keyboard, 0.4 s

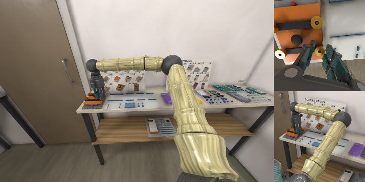R -278 369 594, 0 100 0, 95 0 -32, 32. Base. Head -35 28. Camera 433, 0 48 88, 100 0 0

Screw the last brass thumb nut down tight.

> q44
